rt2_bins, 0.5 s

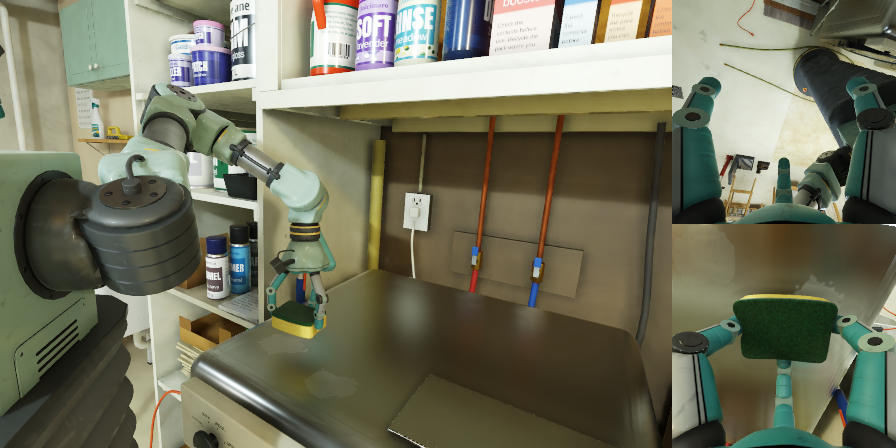R 323 -407 1099, -9 -1 -100, 91 40 -8, 67, tips 0 -53 147, 47 29 146, -13 8 147. L 406 218 1469, 0 0 -100, 0 -100 0, 142, tips 0 82 147, 71 -41 147, -71 -41 147. Camera -343 -347 1421, 96 -17 -20, -17 -99 3

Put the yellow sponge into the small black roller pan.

0 139 97 156 128 128 96 162 128 128 128 128 128 128 128 128 128 128 127 128 128 128 128 0 128 128 128 128 128 128 128 128 128
